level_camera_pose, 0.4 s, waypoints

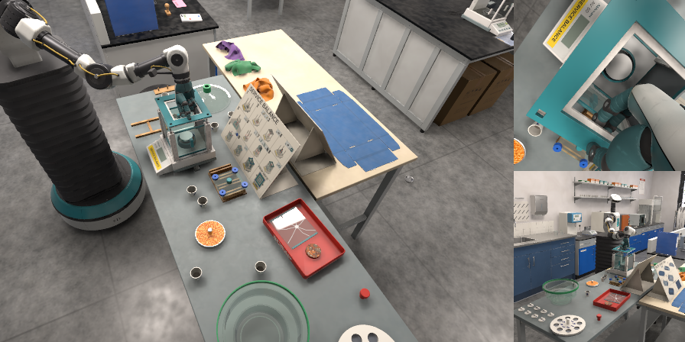R -212 849 968, 39 54 -75, -27 84 46, 6, tips 15 38 123, 24 59 125, 6 59 124, -10 43 56, -22 41 51. Base. Camera 1123, 5 76 64, 100 -6 0
R447712492539554425473584546006t500500500i500500500m500500500r500500500l500500500 B500500500

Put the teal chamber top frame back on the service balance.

R445716494538554425473584547000t501509497i498492497m500491495l500500501 B500501500
